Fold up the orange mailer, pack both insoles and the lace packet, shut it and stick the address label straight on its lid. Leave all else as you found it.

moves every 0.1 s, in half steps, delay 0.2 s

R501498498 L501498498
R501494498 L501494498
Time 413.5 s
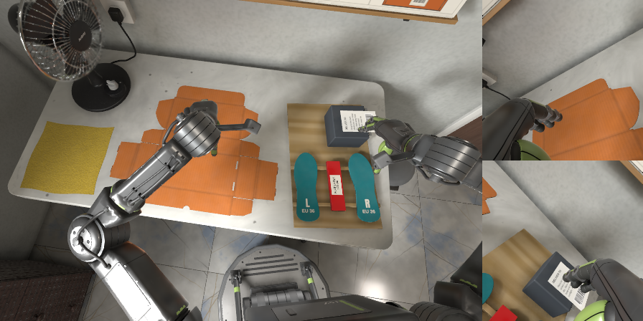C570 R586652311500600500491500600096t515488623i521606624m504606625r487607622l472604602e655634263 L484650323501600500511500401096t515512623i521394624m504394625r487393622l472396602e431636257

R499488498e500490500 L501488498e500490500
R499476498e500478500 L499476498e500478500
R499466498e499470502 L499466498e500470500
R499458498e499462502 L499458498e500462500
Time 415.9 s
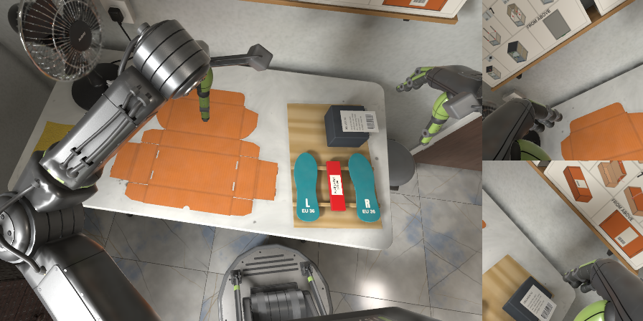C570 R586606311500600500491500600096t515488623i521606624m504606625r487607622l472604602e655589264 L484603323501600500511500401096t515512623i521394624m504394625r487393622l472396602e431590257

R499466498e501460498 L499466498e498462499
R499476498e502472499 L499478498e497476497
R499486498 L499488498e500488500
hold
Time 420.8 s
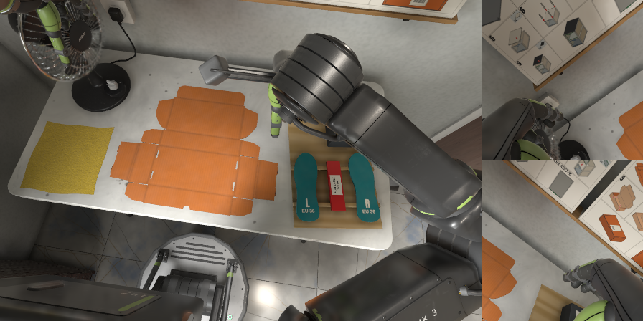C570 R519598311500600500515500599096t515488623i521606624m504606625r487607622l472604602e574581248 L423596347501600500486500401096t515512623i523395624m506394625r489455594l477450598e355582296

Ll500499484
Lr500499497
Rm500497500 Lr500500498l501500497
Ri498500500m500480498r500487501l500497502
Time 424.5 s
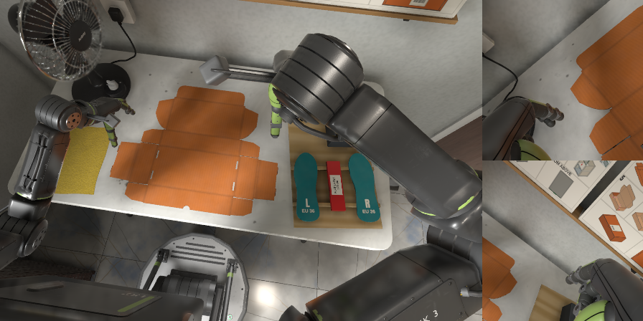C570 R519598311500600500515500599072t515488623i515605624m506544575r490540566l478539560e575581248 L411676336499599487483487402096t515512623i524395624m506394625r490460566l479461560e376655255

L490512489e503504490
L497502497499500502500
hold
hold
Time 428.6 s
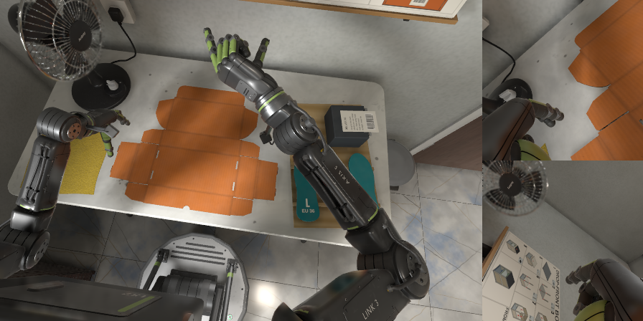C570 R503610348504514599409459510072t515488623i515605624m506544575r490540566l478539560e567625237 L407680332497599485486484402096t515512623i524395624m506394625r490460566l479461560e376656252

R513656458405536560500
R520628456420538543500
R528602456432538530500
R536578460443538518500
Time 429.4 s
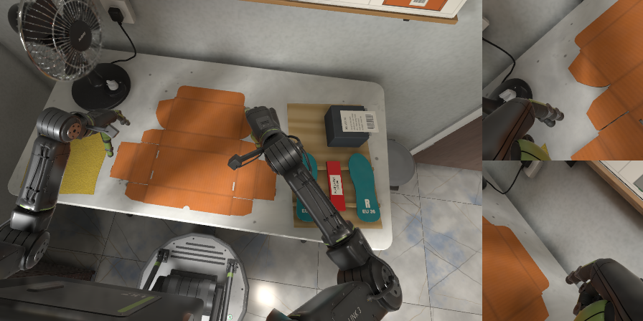C570 R515669329499598521478480595072t515488623i515605624m506544575r490540566l478539560e561635232 L407680332497599485486484402096t515512623i524395624m506394625r490460566l479461560e376656252

R530530466473528501500e492508500
R525524469475524502500e494508500
R518520472479520501500
R515514475484518500500
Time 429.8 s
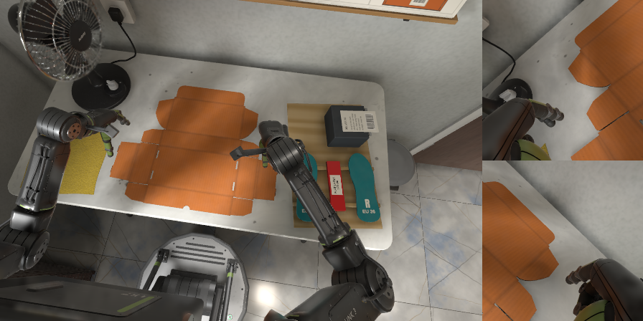C570 R522677321499600497501503600072t515488623i515605624m506544575r490540566l478539560e559637231 L407680332497599485486484402096t515512623i524395624m506394625r490460566l479461560e376656252

R511510480488514499500
R507506488492508498500
R502502492494504498500
hold
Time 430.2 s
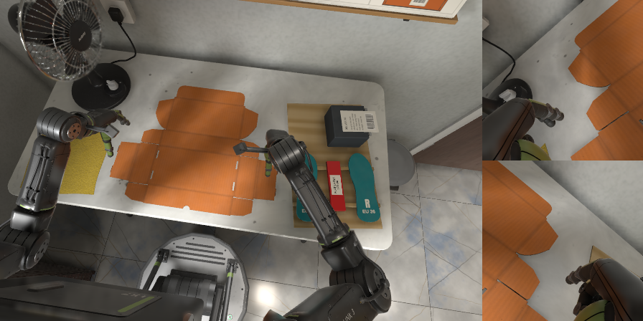C570 R525681316498599486513514598072t515488623i515605624m506544575r490540566l478539560e559637231 L407680332497599485486484402096t515512623i524395624m506394625r490460566l479461560e376656252

R499496498500500500500
hold
R501498498
R501504498t500505501i500493501 L501504498t500495501i500507501m500505500
R499528496 L500528494
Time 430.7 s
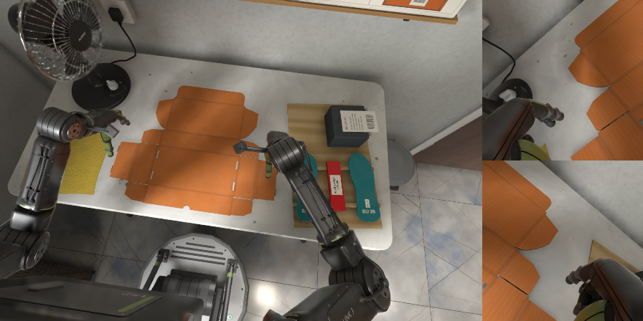C570 R526681315498599484515516598072t515488623i515605624m506544575r490540566l478539560e559637231 L407680332497599485486484402096t515512623i524395624m506394625r490460566l479461560e376656252

R496550493t500505501i500495501 L498552491m500505500
R496558491t500505501i500496501 L498558491501500498500t500497501i500501500m500501500
R498548493t500502500i500500501 L500548492t500489502i500504501m500504500r500499499l500500499
R497526495 L499526496t500497501i500501500m500501500r500499500l500500499
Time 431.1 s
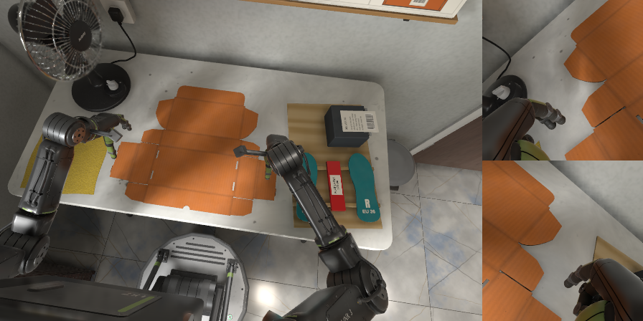C570 R525689314498599484514516598064t515493624i515599625m506544575r490540566l478539560e557640229 L407688331497599484486484402092t515507624i524402625m506399625r490460566l479461560e376658248

R499506498 L499508498t500491501i500504500m500505500r500500499
Lt500504499i500498500m500501500r500500501l500500501
hold
Li500497500
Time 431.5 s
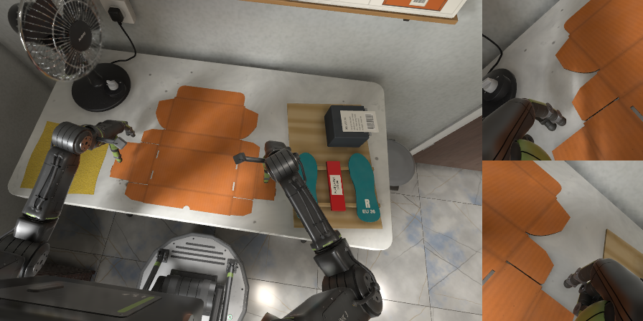C570 R525694314498599484514516598062t515495624i515599626m506544575r490540566l478539560e556641228 L407694331498599485485484402081t515500626i524405626m506402625r490460565l479461559e376658246

hold
R499496498 L500496500
hold
R499496498
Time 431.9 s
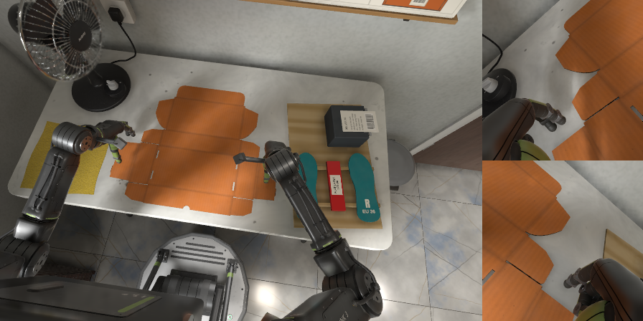C570 R525694313498599484514516598062t515495624i515599626m506544575r490540566l478539560e556641228 L407694331498599485485485402088t515505625i524402626m506402625r490460566l478461560e376658246

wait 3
R499500498 L500502500
R499506498 L501506498
R498508499 L499508498
R498508499 L499510498
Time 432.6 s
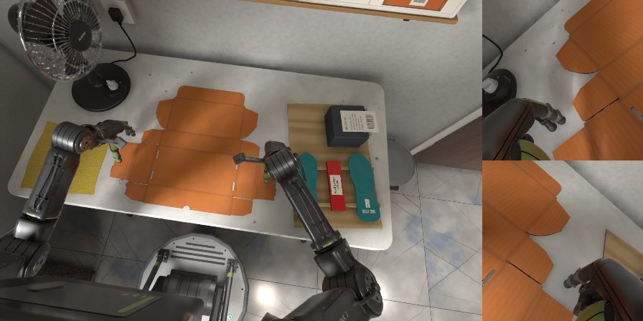C570 R525694313498599484514516598062t515495624i515599626m506544575r490540566l478539560e556641228 L408694331498599485485485402088t515505625i524402626m506402625r490460566l478461560e376658246

R501508498 L499510498
R499510498 L499508498
R499510498 L499508498
R499508498 L501510498
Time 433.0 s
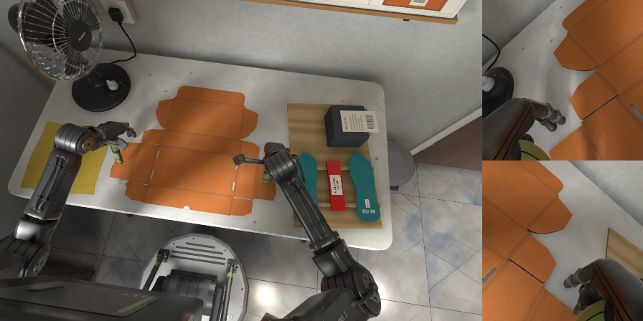C570 R525697313498599484514516598062t515495624i515599626m506544575r490540566l478539560e555642227 L407696331498599485485484402088t515505625i524402626m506402625r490460566l478461560e376658245

R499498498i500500499 L499498498
Lm501498501
hold
R500498500
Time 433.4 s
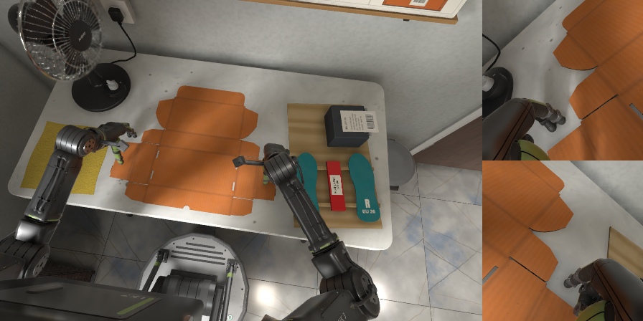C570 R525697313498599485514515598062t515495624i515599626m506544575r490540566l478539560e555642227 L407697331498599485485485402088t515505625i524402626m506402625r490460566l478461560e376658245

Ri499500500
hold
Ri499500500
R501500498 L501500498m500498500
R500504494 L500500494
R497504474 L497500474
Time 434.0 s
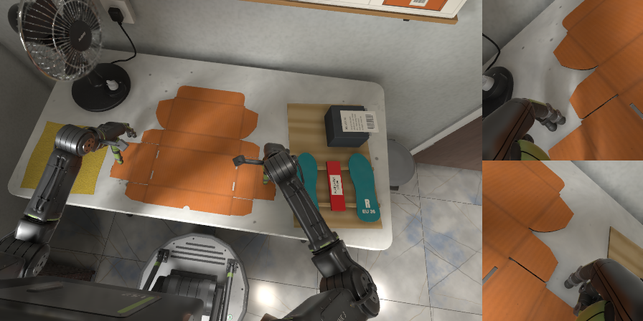C570 R525697313498599485514516598061t515495624i515598625m506544575r490540566l478539560e555642227 L407697331498599485486485402088t515505625i524402626m506402626r490460566l478461560e376658245

R492504452 L492500452498500499500
R492502438i501498501 L489500441m500501500
R490502435i501497501 L488502437m500502500
R490502437i501496501 L488502437
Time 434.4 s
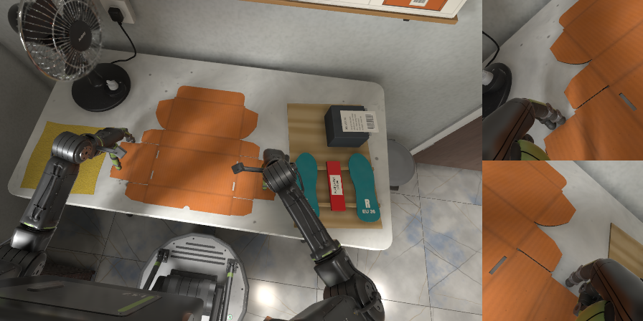C570 R524698305498599486514515598063t515495624i514601624m506544575r490540566l478539560e557641221 L406696323498599485485485402090t515505625i524401626m506399625r490460566l478461560e374659238

R490502437i501495502 L489502439m500502500
R490502437i501495502 L489500439i500501500m500502500
R491502440i501494502 L491500442m500502500
R492502461i500494501 L493500463m500502500
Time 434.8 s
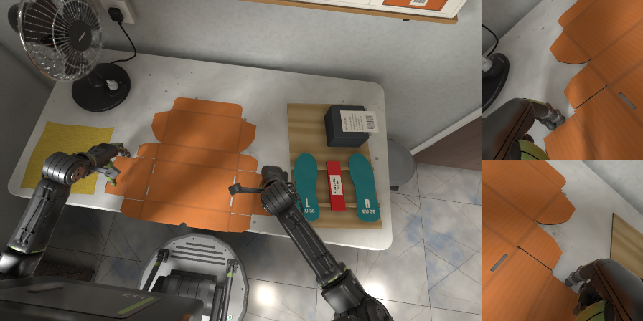C570 R522697293498599486514514598063t515495624i515601625m506544575r490540566l478539560e561639211 L404697310498599485485485402089t515505625i524401625m506401625r490460566l478461560e370659225

Ri500494501
Li500501500
Lm500499500
hold
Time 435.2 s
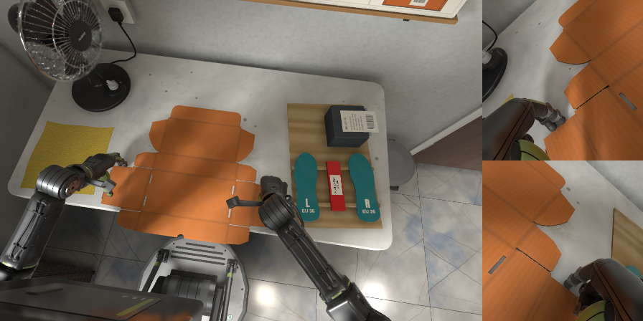C570 R521697288498599486514514598061t515495624i515598626m506544575r490540566l478539560e562638207 L403697305498599485486485402088t515505625i524402625m506403625r490460566l478461560e369658221

R499504496
R499492496 L501490498
R501470498498502501500 L503470497
R502460509496508507500i499500500 L512466495499500498500
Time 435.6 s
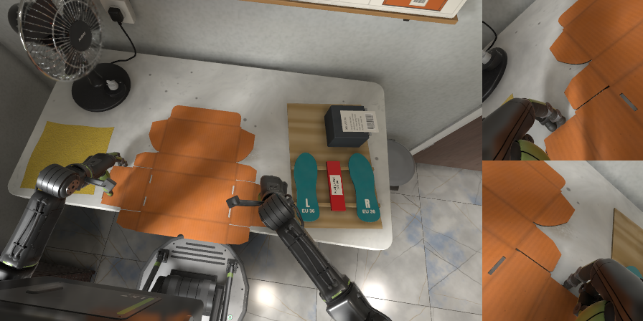C570 R521697287498599485514515598060t515495624i515596626m506544575r490540566l478539560e562638207 L404696305498599484486484402088t515505625i524402625m506401625r490460566l478461560e369658221

R504472516490514514500i500503499 L526480488500500494500
R503484521485520519500 L536492481500500492500
R505488522482524522500 L539498477501500490500
R505490522481526524500 L541500478501500490500
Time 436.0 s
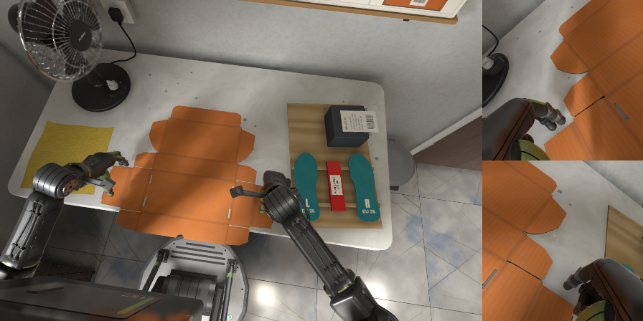C570 R522691290487597479522523595061t515495624i515597626m506544575r490540566l478539560e562637211 L409691302501599484485485402088t515505625i524402625m506401625r490460566l478461560e371659221

R505490522482526522500i500501500 L541502478501502490500
R505490522482524522500 L539502477501502490500
R505492522484524523500 L537502479502500492500
R505492522484526523500 L539502479502500492500
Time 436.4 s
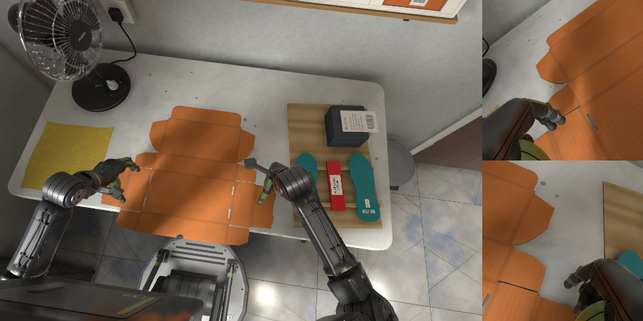C570 R522689295466589470534541584062t515495624i515599625m506544575r490540566l478539560e560639218 L418692298509598485483486402088t515505625i524402625m506401625r490460566l478461560e375659216

R503492519482524522500 L539502479501500490500e511500482
R505492520482524522500 L537500479501500490500e494496490
R505494520482524522500 L537502479503500490500e492496492
R503494519482526522500 L537502479502500492500
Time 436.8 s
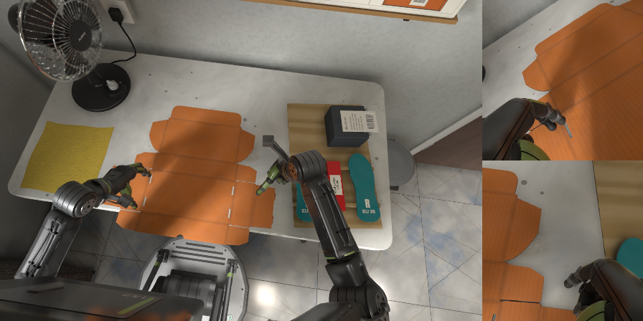C570 R522687299445577468541558570062t515495624i515599625m506544575r490540566l478539560e558641223 L427692293515598486482489402088t515505625i524402625m506401625r490460566l478461560e377659213

R503492519482526522500 L537502479500500492500e507500488
R506492518484524523500 L536500481501502490500e495498497
R504494518484524523500 L534502480503502490500e493498496
R504494518482524522500 L534502480502500492500e505498489
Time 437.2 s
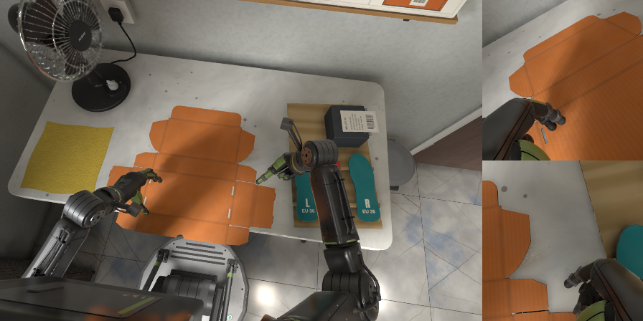C570 R523685304427561471541574553062t515495624i515599625m506544575r490540566l478539560e555642228 L436693289521597487481491402088t515505625i524402625m506401625r490460566l478461560e377659211

R502492517482524522500 L536500481502500492500e509498490
R503492519482526522500 L538500481503500490500e498498499
R502494517482526522500 L536500481503500490500e498500501
R502494517482524520500 L536500483502502492500
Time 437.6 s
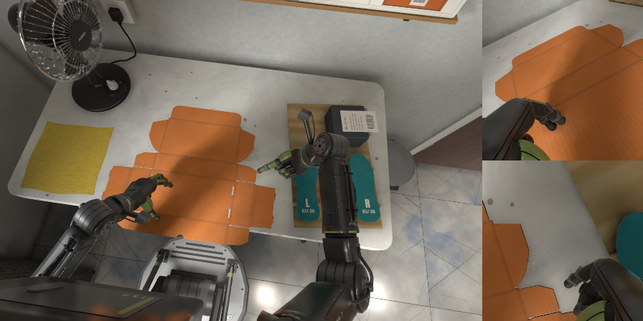C570 R523684308412544479535587533062t515495624i515599625m506544575r490540566l478539560e552642233 L445694285527596489481494402088t515505625i524402625m506401625r490460566l478461560e377659209

R502494515482524522500 L536500481502502492500e512500493
R502492517484526523500 L536500481502500492500e502500501
R500494516482526522500 L536502481502500492500e496500507
R500494516482524522500 L538502481502502492500e495502511
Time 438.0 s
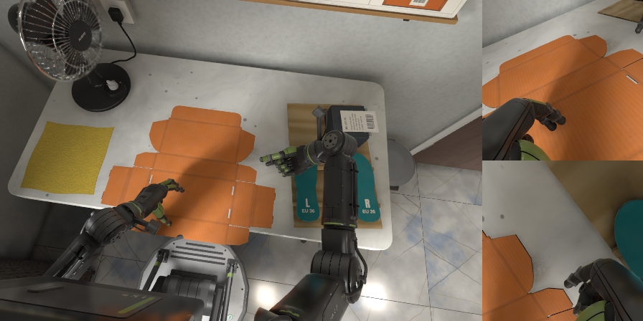C570 R523682313404526492524596515062t515495624i515599625m506544575r490540566l478539560e550643237 L454694281532594490480497402088t515505625i524402625m506401625r490460566l478461560e379659209

R500492516484524523500 L539502479503502490500e503502505
R500492515482526522500 L539502477503500490500e509502498
R498492514482524522500 L542502476502500492500e508502502
R499494510487518517500 L530502481502500494500e505502505
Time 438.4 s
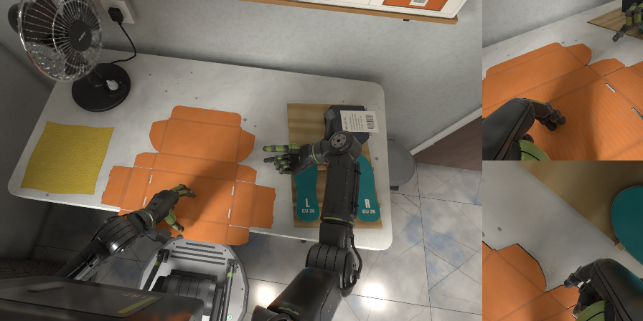C570 R523680317401509509509600497062t515495624i515599625m506544575r490540566l478539560e547644240 L463695277538592492479500402088t515505625i524402625m506401625r490460566l478461560e379659209

R498496506 L513500491e501502502
hold
R498498499500500500500
R499498498
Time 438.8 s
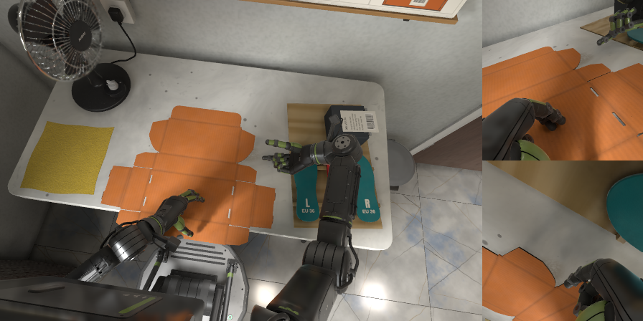C570 R523679319401502517501600491062t515495624i515599625m506544575r490540566l478539560e546644241 L467695275540591493479501402088t515505625i524402625m506401625r490460566l478461560e380659210

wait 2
L498500499
hold
L496500499
hold
L498498499
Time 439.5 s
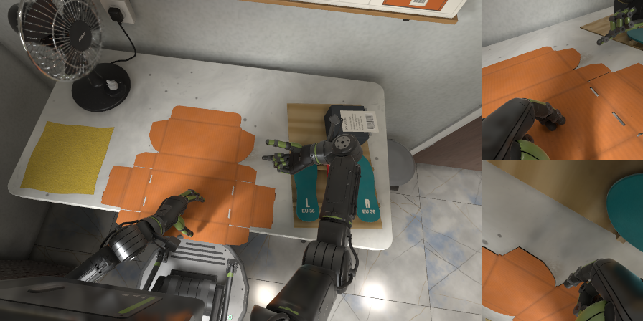C570 R523679319401502517500600491062t515495624i515599625m506544575r490540566l478539560e546644241 L467695275540591492479501402088t515505625i524402625m506401625r490460566l478461560e380659210

L500500500
L501506496
L503514495502502501500
L503514495504502499500
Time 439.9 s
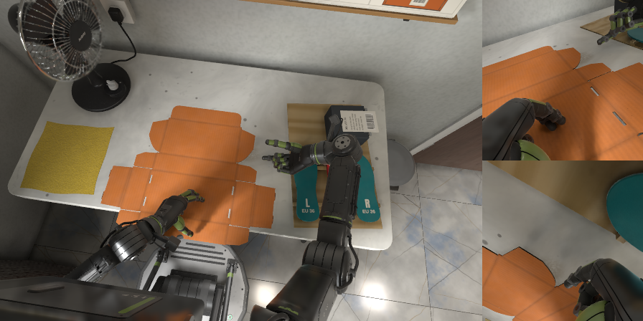C570 R523679319401502517500600491062t515495624i515599625m506544575r490540566l478539560e546644241 L467696275540591492479501402088t515505625i524402625m506401625r490460566l478461560e380659210

L502510494509500498500
L500506494513498497500
L498502491515500498500
L498500493517500498500m500500501
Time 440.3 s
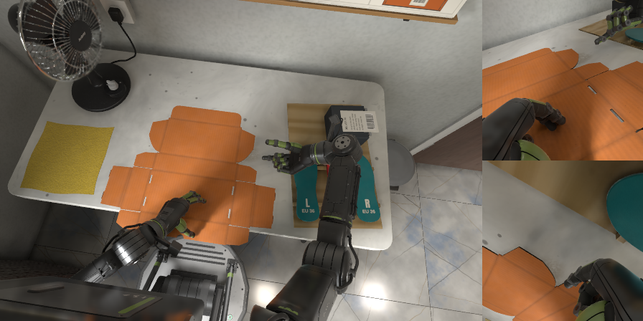C570 R523679319401502517500600491062t515495624i515599625m506544575r490540566l478539560e546644241 L468698274541591498479508403088t515505625i524402625m506401625r490460566l478461560e380659207

L498500493518500496500
L498500493519500497500
L498500493518500496500
L497500495511500497500
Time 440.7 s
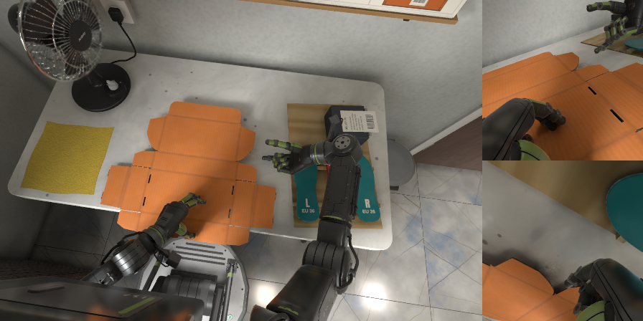C570 R523679319401502517500600491062t515495624i515599625m506544575r490540566l478539560e546644241 L468698273543590510478521405088t515505625i524402625m506401626r490460566l478461560e379657201

hold
L498502499
Lt499500499
hold
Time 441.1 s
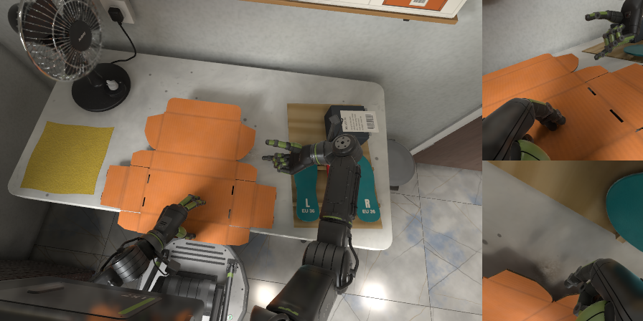C570 R523679319401502517500600491062t515495624i515599625m506544575r490540566l478539560e546644241 L468698273544589514478526406088t516505625i524402625m506401626r490460566l478461560e379656199

R489500501 Lm500500499
R466508503
R445516506
R438516508 Lt499499501
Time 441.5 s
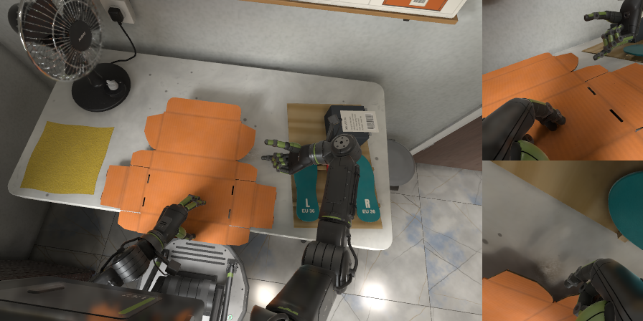C570 R520680319401502517500600491062t515495624i515599625m506544575r490540566l478539560e545645240 L468698273544589514478526406089t515505624i524402625m506401625r490460566l478461560e379656199

R440510509
R444504508
R451500506
R460496502504500499500 L498502499496498501500
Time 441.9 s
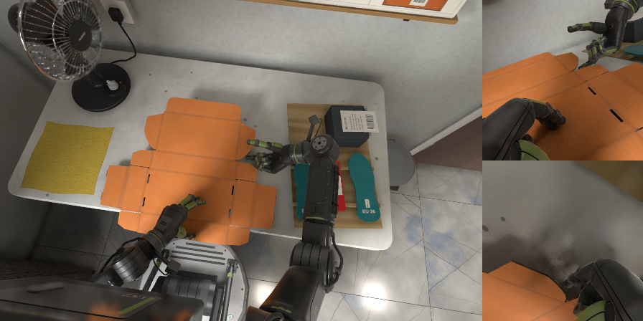C570 R507683321401502517500600491062t515495624i515599625m506544575r490540566l478539560e539649240 L468698273544589514478526406088t515505624i524402625m506401625r490460566l478461560e380656199

R468496498509500498500 L499506502489498501500
R481496493515500498500 L501510504482500504500
R493494488521500497500 L499514504476500506500m500500501
R497492487523500498500 L501518504472500505500
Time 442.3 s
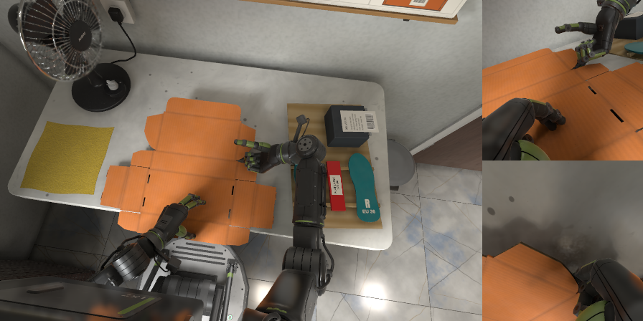C570 R501683321401502517502600498063t515495624i515600625m506544575r490540566l478539560e536651237 L468698273543590508479519404088t515505624i524402625m507401624r490460566l478461560e380657202

R497492487519500497500i499496501 L501522502474500505500i500499500
L500522500482502506500m498500502
Ri499492502 L499522496489502503500m498499503
Ri499491502
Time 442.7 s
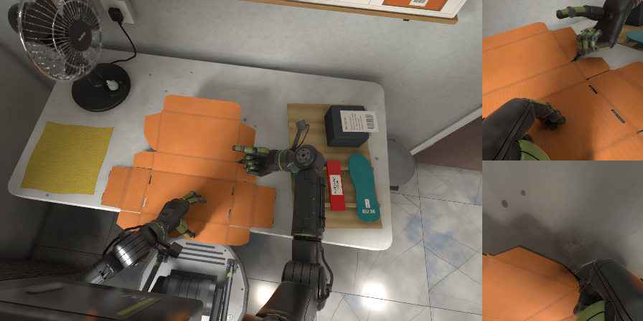C570 R500682318401502517504599511064t515495624i516604624m506544575r490540566l478539560e536653231 L468698274541591496479505402089t515506624i524401625m508402624r490460566l478461560e381659208

R499496502500500500500i499490502 Lt499498500m497499503
Ri499489502
Ri499489502 Lt499497500m497498503
Ri500490502 Lm497498503
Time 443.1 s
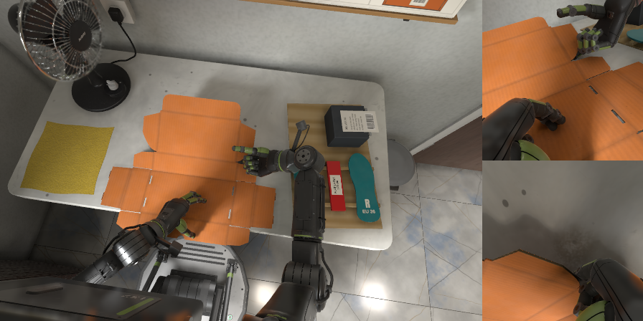C570 R500682318401502517504599511063t515495624i515601624m506544575r490540566l478539560e536653231 L468698274542591496480506402089t515506624i524401625m508402624r490460566l478461560e381659207

R500490494509500498500i500490503 L499522496m496498503
R497480481524502496500
R496472468534502497500i501489503 Lt499496501
R495472464536500495500e502508430 Lm497497502
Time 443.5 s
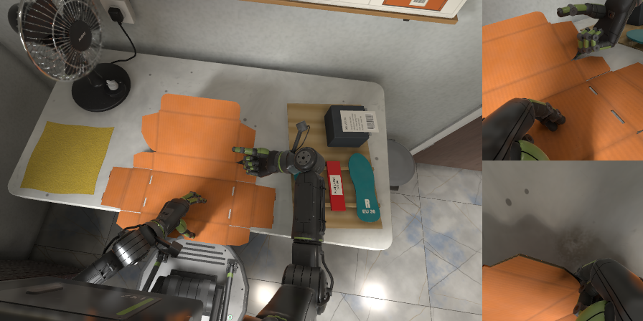C570 R500680316402502518505598520062t515495624i514600625m506544575r490540566l478539560e536654226 L468698274542591497480506402089t515506624i524401625m507402626r490460566l478461560e381659207

R494476461537500493500
R493480457536500495500
R492486452536500495500 Lm497497501
R493490450536500495500
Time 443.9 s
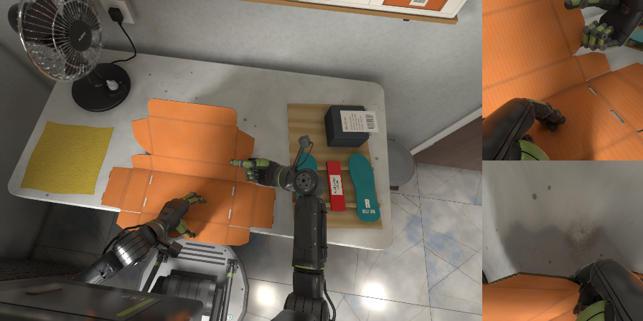C570 R499675307402500518508588546061t515495624i515597626m506544575r490540566l478539560e536656211 L468698274542591496479506402089t515505624i524401625m506402626r490460566l478461560e381659207

R493496450535500495500i500493500
R491502448535500495500i500494500 Lt500496501
R492510446535500495500i500496500
R494516447535500495500
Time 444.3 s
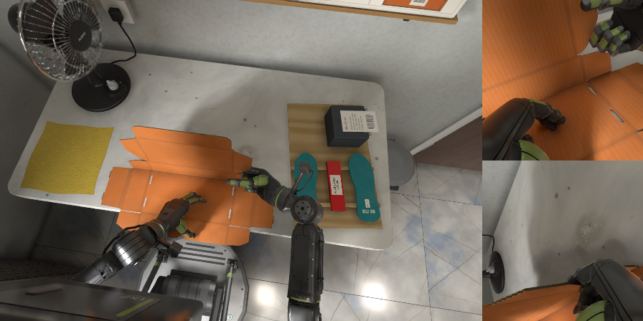C570 R497673296402499517512572569060t515495624i516595626m506544575r490540566l478539560e530656195 L468698274542591496479505402089t515505624i524401625m506401626r490460566l478461560e381659208

R493522448536500495500i499497500
R493530448536502495500i499498500
R494536451526502495500
R494540451513500497500e483488464
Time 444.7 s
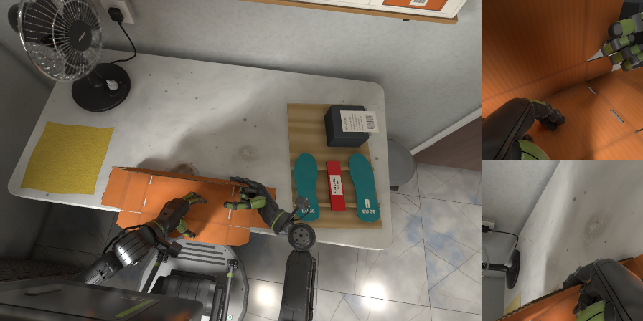C570 R495677285402498517514549586061t515495624i516596625m506544575r490540566l478539560e521656183 L468698274542591496479505402088t515504625i524401625m506401625r490460566l478461560e381659208

R495534464504498499500i498499501e505486472 Lt500497500
R498520483e508492486
Ri497499500e503498495 Lt500498500m496498501
hold
